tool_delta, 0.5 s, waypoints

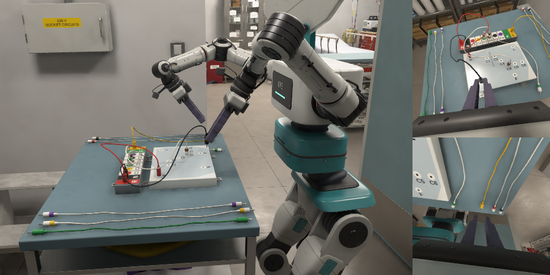R -27 416 1466, 58 81 10, -10 -4 99, 23. L 7 379 1115, -53 84 0, 1 0 100, 13. Base. Camera 523, 0 32 95, 100 2 0

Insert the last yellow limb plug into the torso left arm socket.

R516503572509477503500 L473517565499499499487 B500500500
